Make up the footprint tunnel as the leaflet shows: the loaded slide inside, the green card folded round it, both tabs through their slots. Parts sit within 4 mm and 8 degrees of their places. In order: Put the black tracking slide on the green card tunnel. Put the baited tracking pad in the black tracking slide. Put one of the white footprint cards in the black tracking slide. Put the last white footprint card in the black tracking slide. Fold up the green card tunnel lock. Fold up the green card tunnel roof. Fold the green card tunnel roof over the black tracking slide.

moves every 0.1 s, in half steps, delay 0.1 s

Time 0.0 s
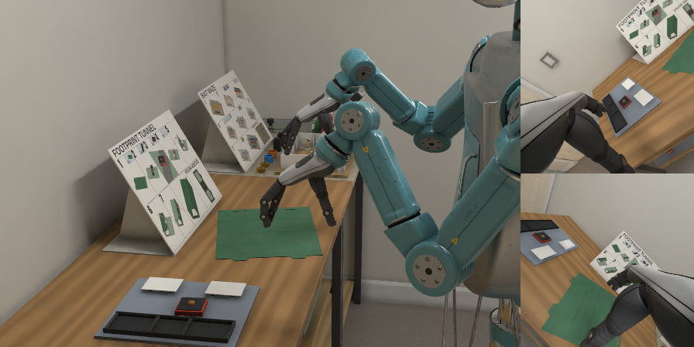C518 R527615656500600500401500515096t515488623i521606624m504606625e604610677 L515620560500600500599500485096t515512623i521394624m504394625e572626523

hold
B502498496
B506494486
B511489473
B516483461
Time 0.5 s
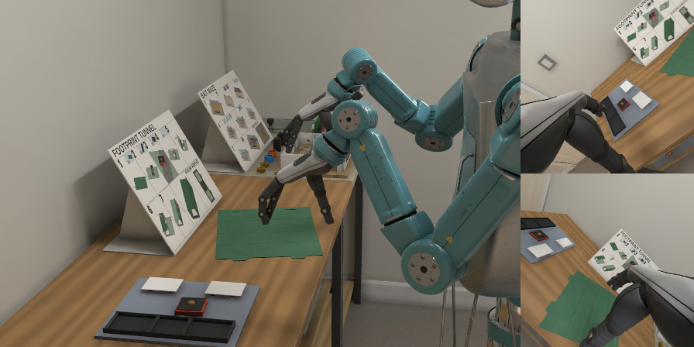C518 R529615663500600500402500519096t515488623i521606624m504606625e607610680 L513620567500600500598500481096t515512623i521394624m504394625e568626528

B520478450
B523474440
B526471433
B528469429
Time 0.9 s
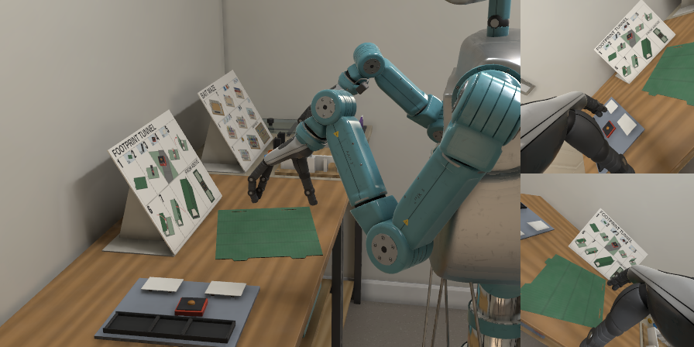C518 R539615687500600500406500534096t515488623i521606624m504606625e616610690 L508620595500600500594500466096t515512623i521394624m504394625e559626544

B528468427
B528468428
B527469431
B525472436
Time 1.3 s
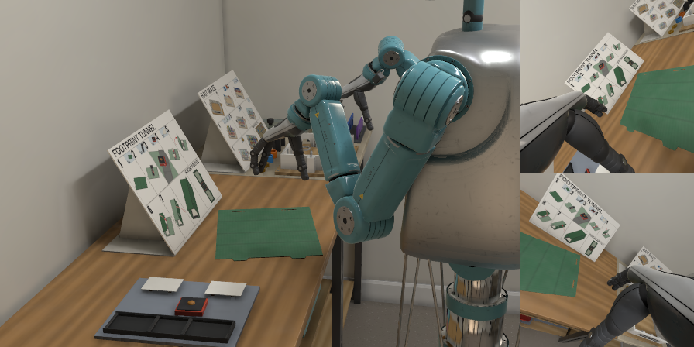C518 R560615719500600500416500554096t515488623i521606624m504606625e636610705 L509620636500600500584500446096t515512623i521394624m504394625e547626575

B521476443
B518480453
B514485465
B509491478
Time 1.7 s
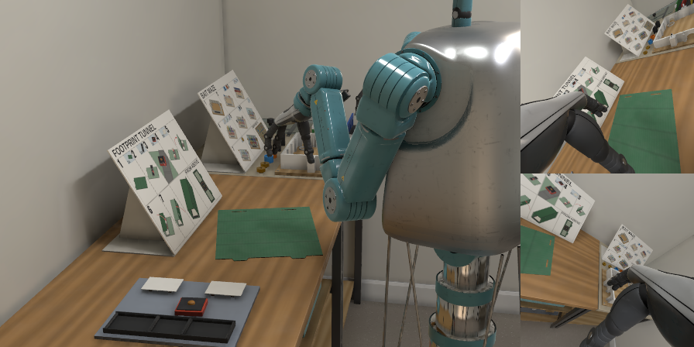C518 R580615740500600500426500567096t515488623i521606624m504606625e654610714 L516620666500600500574500433096t515512623i521394624m504394625e543626602

B504496491
hold
hold
hold
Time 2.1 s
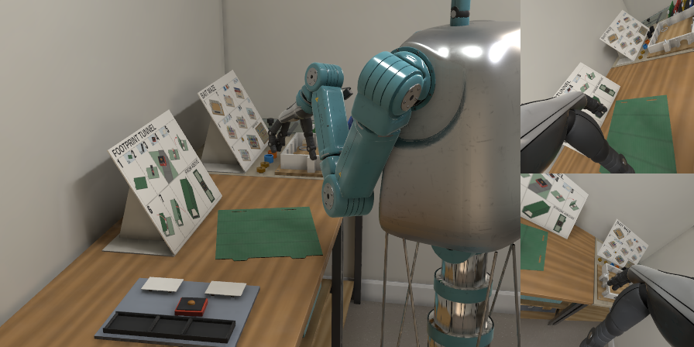C518 R583615742500600500428500569096t515488623i521606624m504606625e658610715 L518620671500600500572500431096t515512623i521394624m504394625e543626608

hold
L479506495500504500500t500498501i500502501m500502500e475502485
L454516488500510500500t500493501i500507501m500508500e446502466
L417528479500518500500t500493501i500508501m500501500e410498436
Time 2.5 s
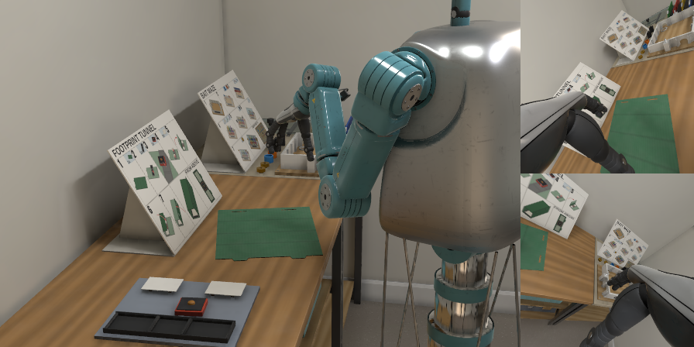C518 R583615742500600500428500569096t515488623i521606624m504606625e658610715 L513622670500600500570500428096t515509624i521397625m504397625e537626604

L391536471500524500500t500490502i500506501m500505500e384486408
L380538462501526499500t500498500i500501500m500502500e396480400
L384538452501526499500t500497500i500503500m500505500e431482408
L401536431501526499500m500505500
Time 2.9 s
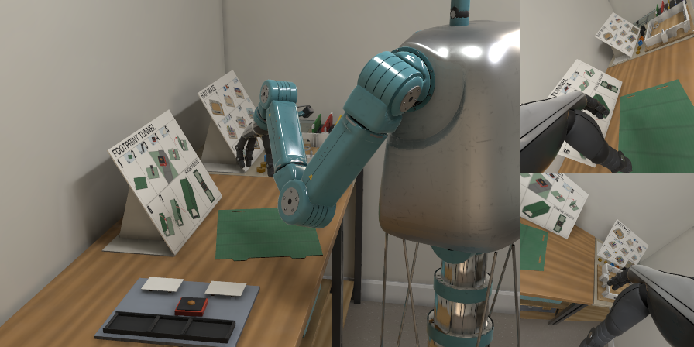C518 R583615742500600500428500569096t515488623i521606624m504606625e658610715 L492629663500600499558499418086t515502625i521403626m504400625e520624590

L418536409500524500500i499500500m500501500
L435536392501522501500t500487501i500507501m500505500
L442536382501522501500t500499500i500501500m500502500
L449534378500522500500t500495500i500503500m500503500
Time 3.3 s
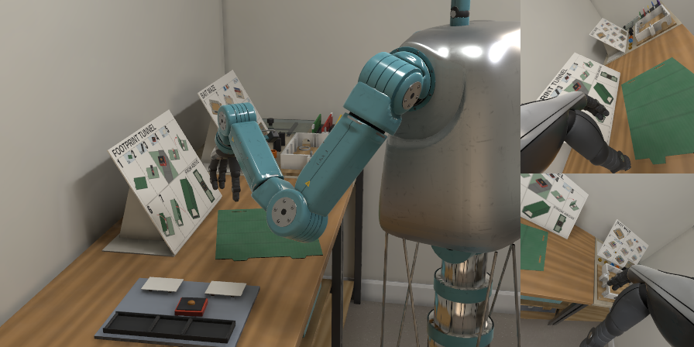C518 R583615742500600500428500569096t515488623i521606624m504606625e658610715 L475636643500600500542500409075t516496625i521408626m504405625e514622569

L456534377500524500500t500506499i500497499m499500500e513482403
L470538374500524500500m500499500e526482410
L485540372499526499500m500499500e531480413
L495542371497528500500e535478421
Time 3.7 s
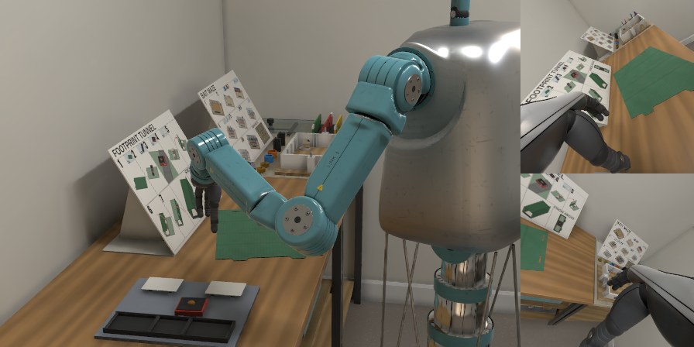C518 R583615742500600500428500569096t515488623i521606624m504606625e658610715 L467644617500600501525501403079t515500624i521406625m504405625e517618547

L499542373499528501500t500501500
L489540374499528499500
L475540376499528499500
L458536378497528500500
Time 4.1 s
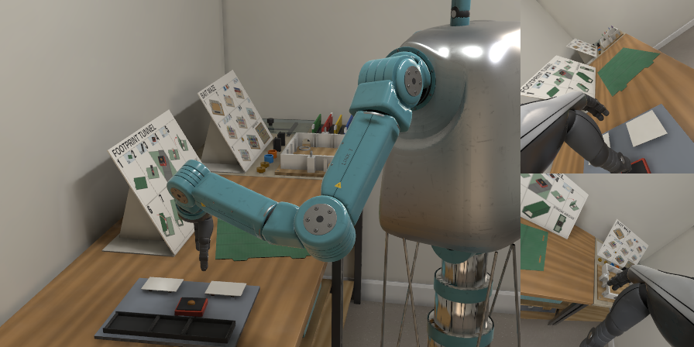C518 R583615742500600500428500569096t515488623i521606624m504606625e658610715 L465652589500600501505501400081t515501624i521406625m504405625e524613532

L446534383497528500500
L442532393499526501500
L450532408499524501500
L470526441497516500500
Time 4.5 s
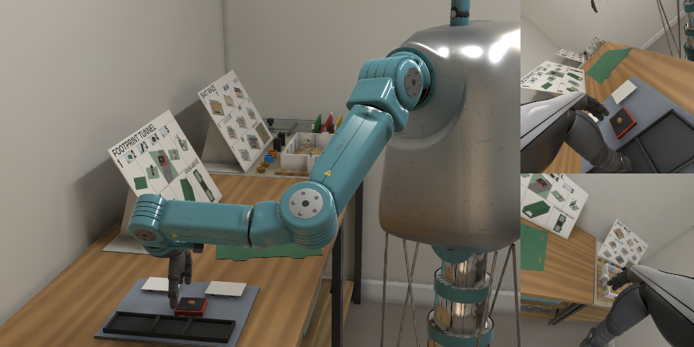C518 R583615742500600500428500569096t515488623i521606624m504606625e658610715 L453661563500600501483501401081t515501624i521406625m504405625e514605530

L488520476
L497512497
hold
L499502501
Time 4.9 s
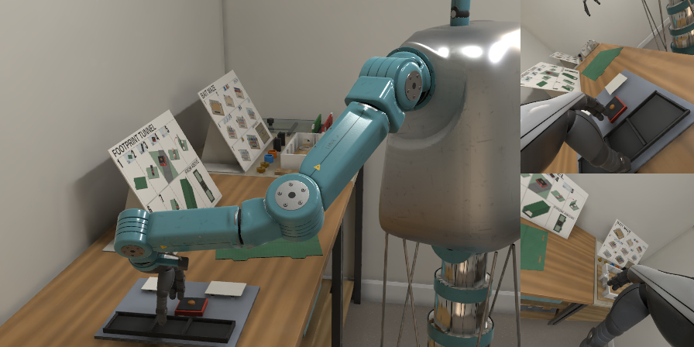C518 R583615742500600500428500569096t515488623i521606624m504606625e658610715 L452663560500600500480500402081t515501624i521406625m504405625e512604532

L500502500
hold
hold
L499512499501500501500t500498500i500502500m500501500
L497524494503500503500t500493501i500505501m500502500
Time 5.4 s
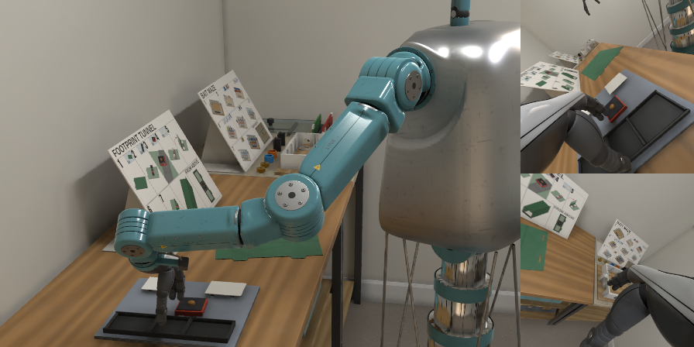C518 R583615742500600500428500569096t515488623i521606624m504606625e658610715 L452663560500600500480500402081t515501624i521406625m504405625e512604532

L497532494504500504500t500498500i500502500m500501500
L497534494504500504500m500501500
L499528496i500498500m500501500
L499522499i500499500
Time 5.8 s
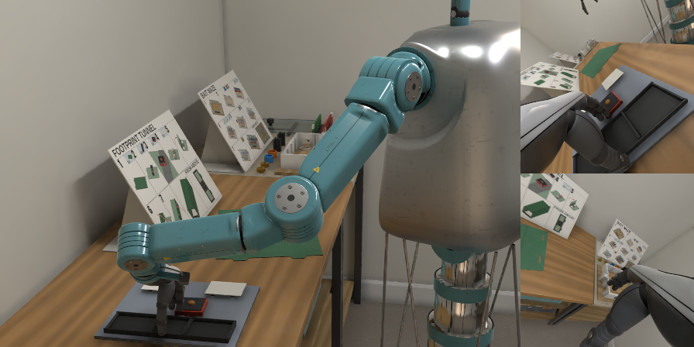C518 R583615742500600500428500569096t515488623i521606624m504606625e658610715 L451670559497600503480502402075t515498625i521409626m504406625e511605534

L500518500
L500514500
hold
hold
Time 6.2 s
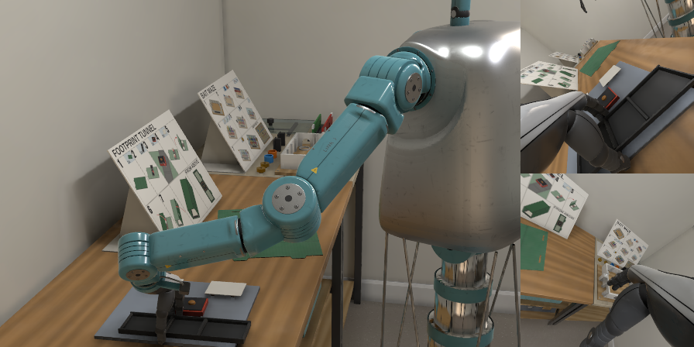C518 R583615743500600500428500569096t515488623i521606624m504606625e658610715 L451673559497600503480502402077t515499624i521408626m504407625e510606536

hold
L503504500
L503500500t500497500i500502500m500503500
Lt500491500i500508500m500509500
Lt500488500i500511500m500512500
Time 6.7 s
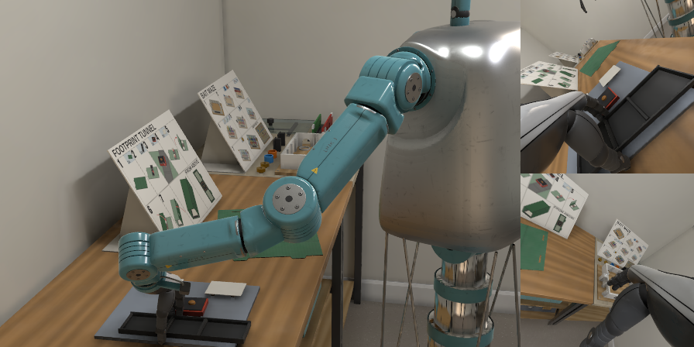C518 R583615742500600500428500569096t515488623i521606624m504606625e658610715 L451673559497600503480502402075t515498624i521409625m504408625e511606536

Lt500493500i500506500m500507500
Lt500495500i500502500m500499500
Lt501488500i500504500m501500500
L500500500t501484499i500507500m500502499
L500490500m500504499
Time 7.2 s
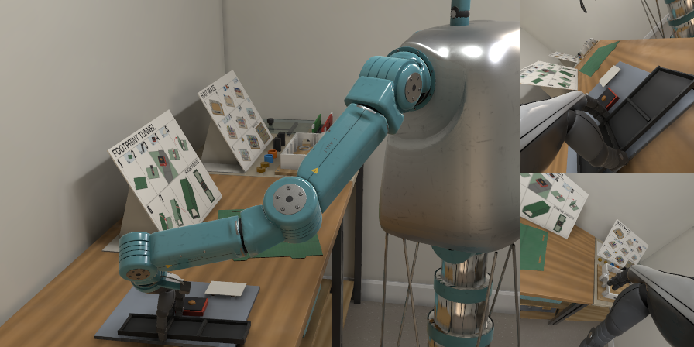C518 R583615742500600500428500569096t515488623i521606624m504606625e658610715 L451673558497600503481502402065t515493624i521413625m504413625e511606536

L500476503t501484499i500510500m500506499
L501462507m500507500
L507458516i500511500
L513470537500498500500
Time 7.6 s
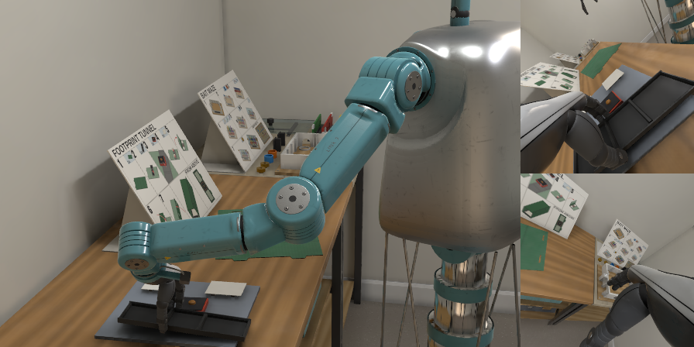C518 R583615742500600500428500569096t515488623i521606624m504606625e658610715 L451667560497600502480502402063t515492624i521414626m504414625e512605534

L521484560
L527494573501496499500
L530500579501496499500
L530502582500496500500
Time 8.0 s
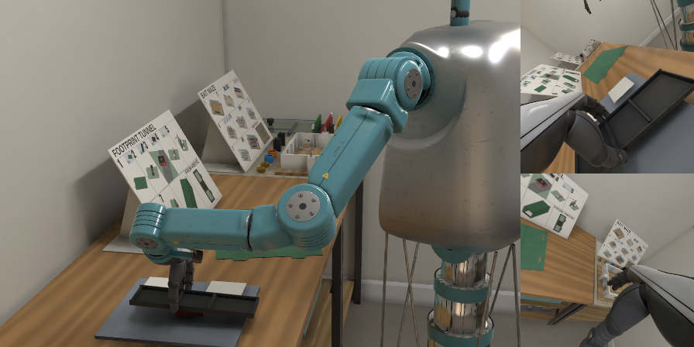C518 R583615742500600500428500569096t515488623i521606624m504606625e658610715 L456664572497600502483502402063t515492624i521414626m504414625e517608532

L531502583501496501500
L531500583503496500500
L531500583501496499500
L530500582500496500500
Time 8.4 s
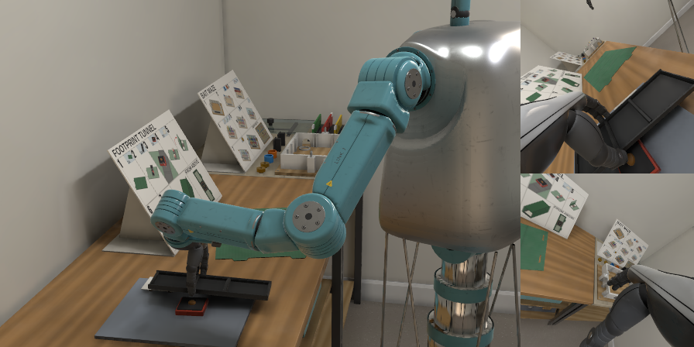C518 R583615742500600500428500569096t515488623i521606624m504606625e658610715 L463664590497600502486502401063t515492624i521414626m504414625e520613535

L530502582500496500500
L530502582503496500500
L531500583503496500500
L531500583501496499500
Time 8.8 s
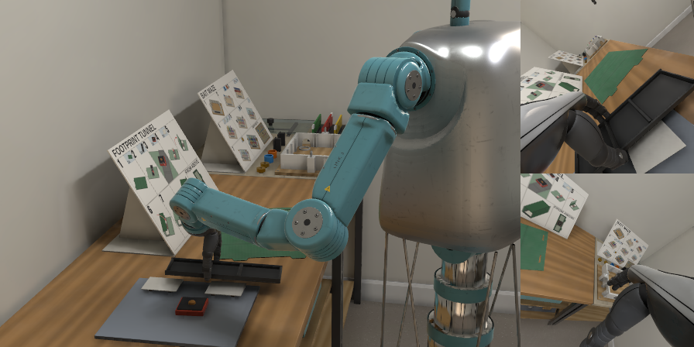C518 R583615742500600500428500569096t515488623i521606624m504606625e658610715 L469665608497600502489502401063t515492624i521414626m504414625e521618541

L530500582500496500500e504524545
L530500582500496500500
L531500583500496500500
L531500583501496501500
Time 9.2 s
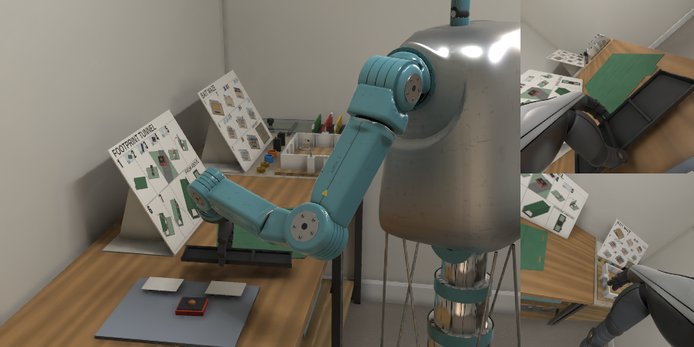C518 R583615742500600500428500569096t515488623i521606624m504606625e658610715 L476665626497600502492501400063t515492624i521414626m504414625e522623550

L531500583503496500500
L531502580501496499500
L530502582500496500500
L530500582500496500500e510514564
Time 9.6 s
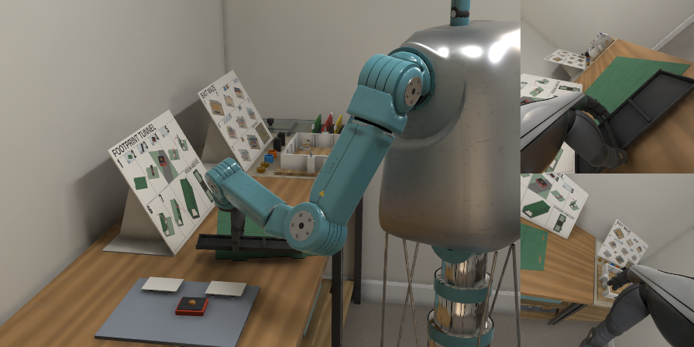C518 R583615742500600500428500569096t515488623i521606624m504606625e658610715 L482665643497600502495502400063t515492624i521414626m504414625e522626561

L531500583501496501500
L532500582501496501500
L530500582500496500500
L530500582500496500500
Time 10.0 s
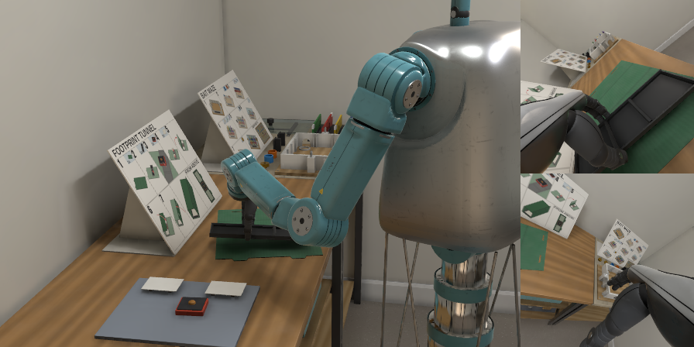C518 R583615742500600500428500569096t515488623i521606624m504606625e658610715 L489666661496600502498502400063t515492624i521414626m504414625e525628575

L531500583500496500500e498492557
L532500582501496499500e486484549
L531500580503496500500e477478546
L527502576501496501500e476474544
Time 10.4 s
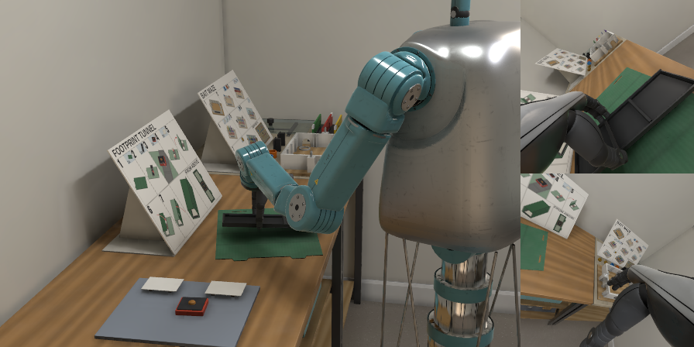C518 R583615742500600500428500569096t515488623i521606624m504606625e658610715 L496666681497600502501502400063t515492624i521414626m504414625e523625590

L523506566500496500500e477474543
L516512540e485482525
L507514516e493492507
L501510501e496498498
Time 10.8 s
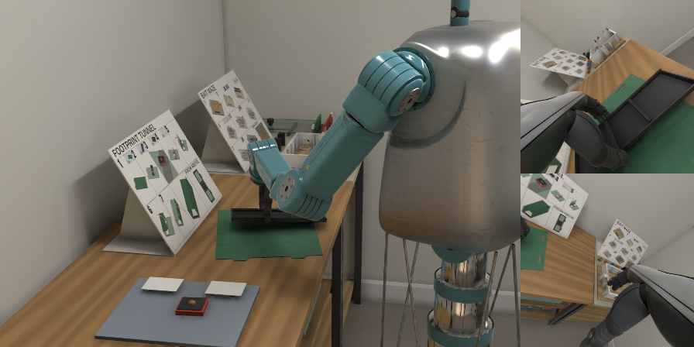C518 R583615743500600500428500569096t515488623i521606624m504606625e658610715 L500668690497600501503501400063t515492624i521414626m504414625e519621597

hold
hold
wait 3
L492500500
L482500501
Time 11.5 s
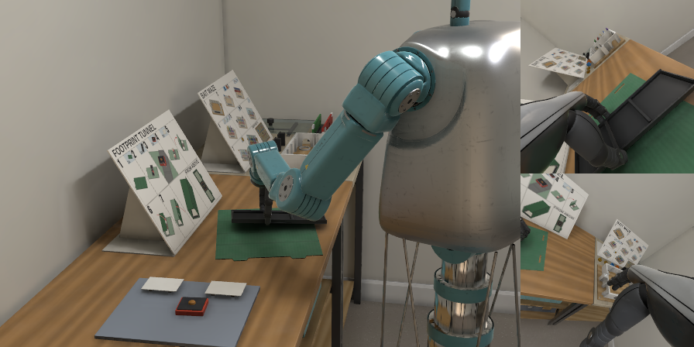C518 R583615742500600500428500569096t515488623i521606624m504606625e658610715 L500669690497600502503502400063t515492624i521414626m504414625e519621597

L472502502
L469504502500502500500
L472506502
L476508501
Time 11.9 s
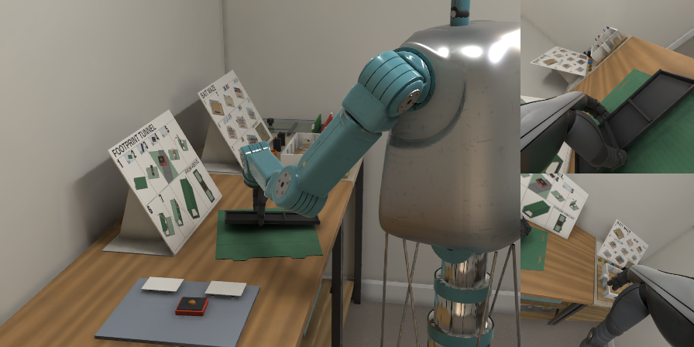C518 R583615742500600500428500569096t515488623i521606624m504606625e658610715 L494669691497600502503502400063t515492624i521414626m504414625e517619598

L487514501
L496516501
L500516500
L501512499
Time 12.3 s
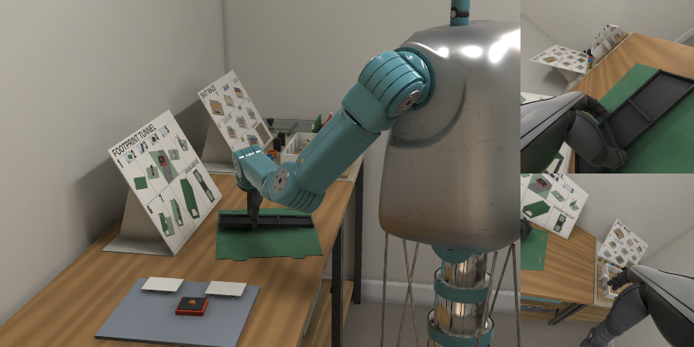C518 R583615742500600500428500569096t515488623i521606624m504606625e658610715 L491672691497600502502502400063t515492624i521414626m504414625e516618599

hold
L500502500t500488500i500507500m500505500
Lt500496500i500502500m500502500
Lt500501500i500499500m500499500
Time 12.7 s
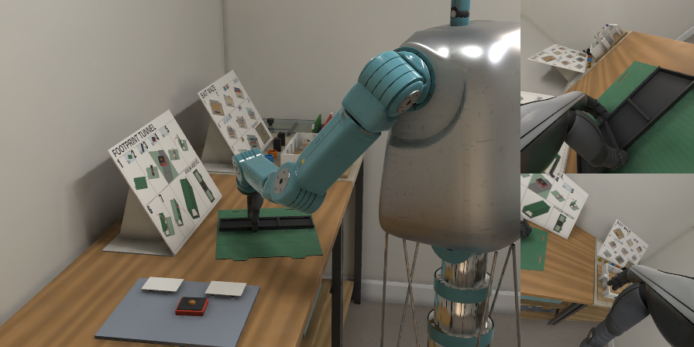C518 R583615742500600500428500569096t515488623i521606624m504606625e658610715 L491674691497600502502502400064t515492624i521414626m504414626e517619599

Lt500501500i500498500m500498500
Lt500501500i500498500m500498500
Lt500502500i500498500m500497500
Lt500506500i500495500m500495500
Lt500507500i500494500m500494500
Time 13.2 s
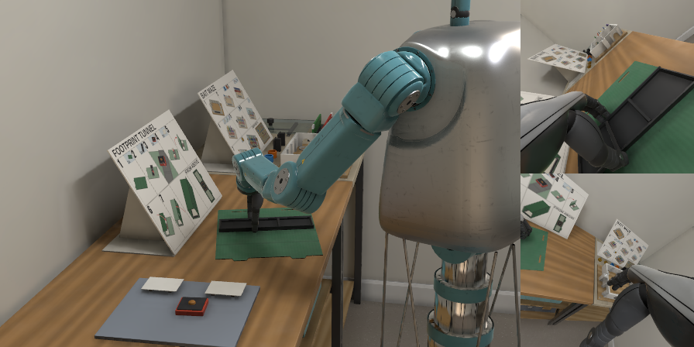C518 R583615742500600500428500569096t515488623i521606624m504606625e658610715 L491674691497600502502502400068t515495624i521411626m504411626e517618600

Lt500505500i500496500
Lt500502500
hold
hold
L500490500
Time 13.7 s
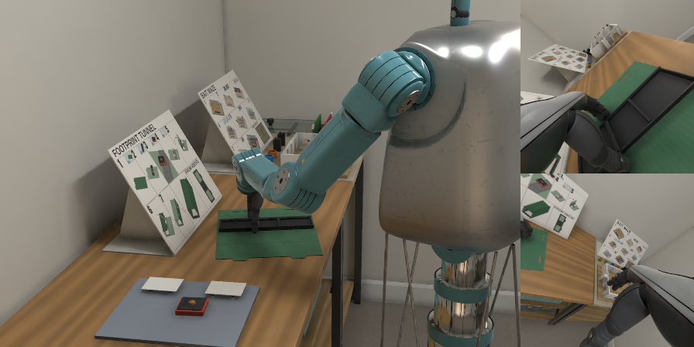C518 R583615742500600500428500569096t515488623i521606624m504606625e658610715 L491674691497600502502502400080t515501624i521406626m504406626e517618600

L501476499
L497464491
L494460476500502500500t500497500i500501500m500502500
L482470443t500495500i500503500m500504500
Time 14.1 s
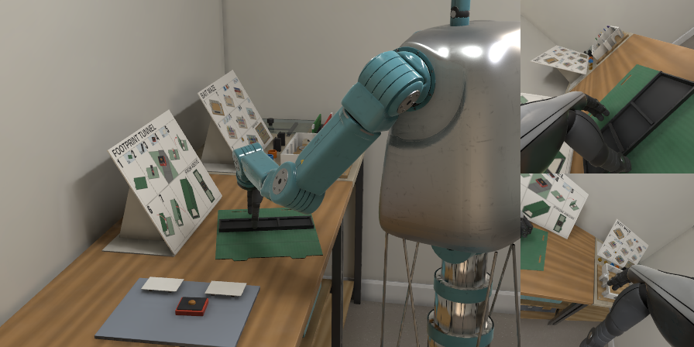C518 R583615743500600500428500569096t515488623i521606624m504606625e658610715 L491669690497600502502502400080t515501624i521406626m504406626e516618598

L475484411499504499500i500503500m500504500
L470494391499504499500i500503500m500503500
L469496384499504499500t500496500
L469498381499504499500t500499500
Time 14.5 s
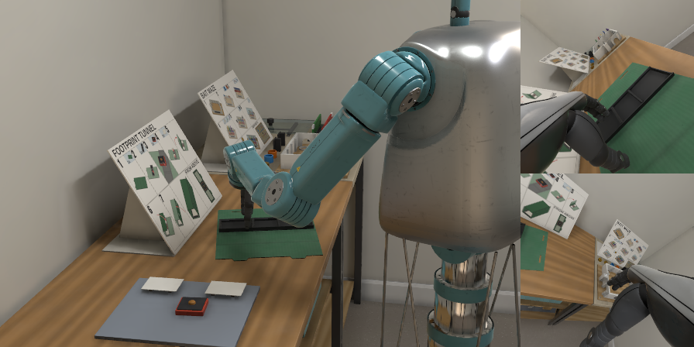C518 R583615742500600500428500569096t515488623i521606624m504606625e658610715 L486665673497600502500502400072t515497624i521409626m504410626e512620582

L467498383500504497500t500497500i500501500m500501500
L467498383500504497500t500501500
L467498383499506499500
L467498383
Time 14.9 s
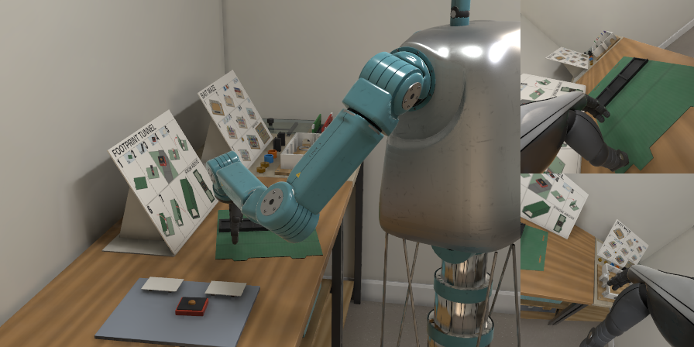C518 R583615742500600500428500569096t515488623i521606624m504606625e658610715 L480664648498600502497502400069t515494624i521410626m504411626e509617559

L467498383497504497500
L467498383497504497500
L467498383499504499500
L467498383499504499500
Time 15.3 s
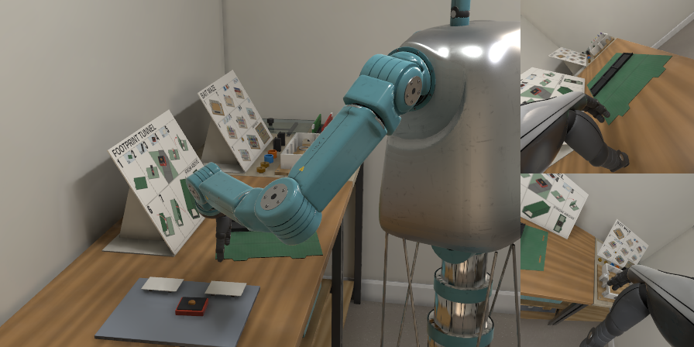C518 R583615742500600500428500569096t515488623i521606624m504606625e658610715 L473663623499600501494501400070t515495624i521411626m504411626e509608540

L469496381499504499500e513460444
L469496381499504499500
L470498386499504499500
L471502396497504500500
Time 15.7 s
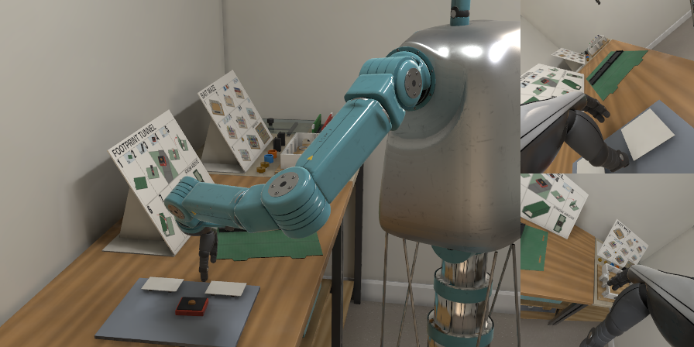C518 R583615742500600500428500569096t515488623i521606624m504606625e658610715 L466662598499600501491501400070t515495624i521411626m504411626e512599527

L475504411497504500500
L485510446
L494514479
L500510497499500499500
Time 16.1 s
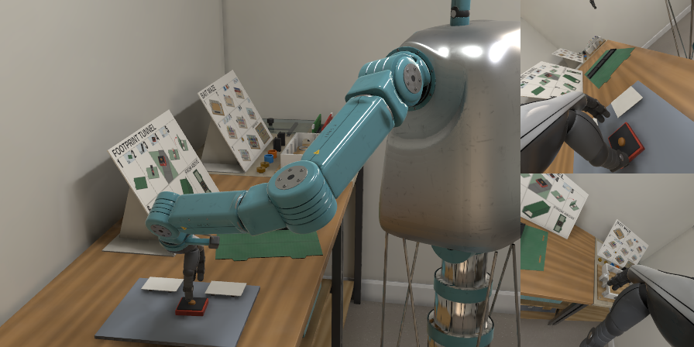C518 R583615742500600500428500569096t515488623i521606624m504606625e658610715 L461663579499600501488501401070t515495624i521411626m504411626e514595523

hold
hold
hold
hold
L499514499503502503500
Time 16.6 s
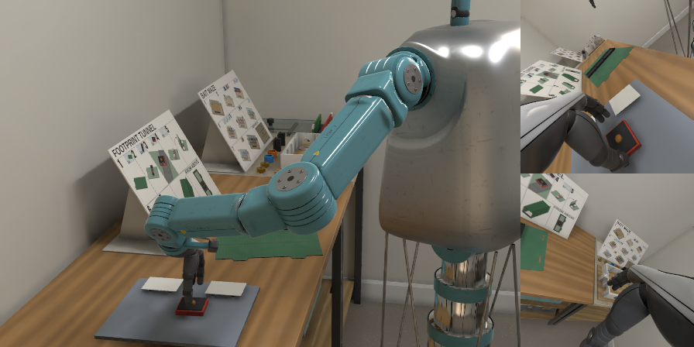C518 R583615742500600500428500569096t515488623i521606624m504606625e658610715 L461664579500600500488500401070t515495624i521411626m504411626e514596523

L497528497504502507500
L499532499
L500526500501500501500
L500520500
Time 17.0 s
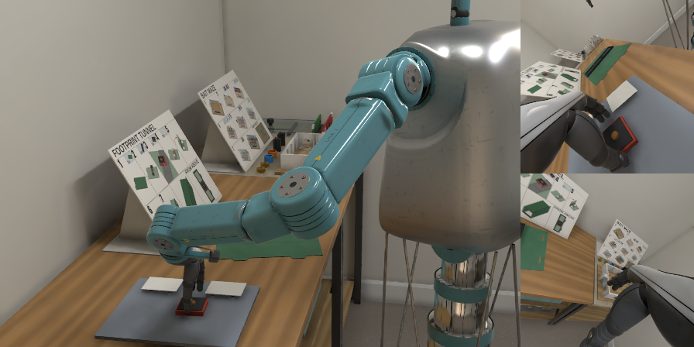C518 R583615742500600500428500569096t515488623i521606624m504606625e658610715 L461669579497600502487502401070t515495624i521411626m504411626e515599525

L500514500
L500508500
hold
hold
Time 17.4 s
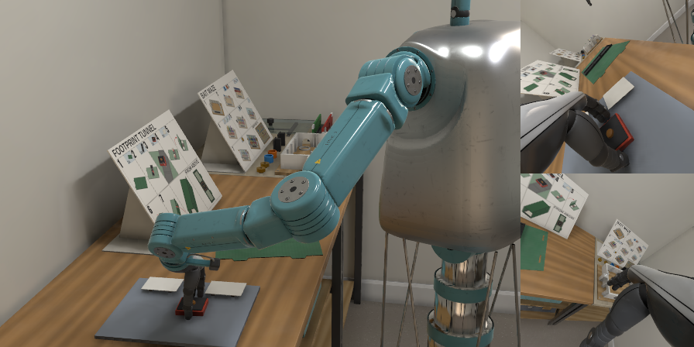C518 R583615742500600500428500569096t515488623i521606624m504606625e658610715 L461672579497600502487502401070t515495624i521411626m504411626e516601526

hold
Lt500495500i500504500m500506500
Lt500489500i500510500m500511500
Lt500488500i500511500m500512500
Lt500490500i500511500m500505500
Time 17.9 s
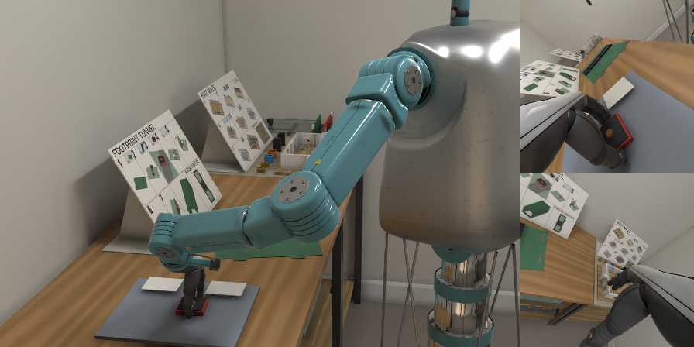C518 R583615742500600500428500569096t515488623i521606624m504606625e658610715 L461672579497600502487502401055t515489625i521418626m504419626e516601526

Lt500499500i500499500m500501499
Lt500495500i500500499m500501499
Lt500490499i500503499m500503499
Li500505499
L499494499t500489499i500507500m500506499
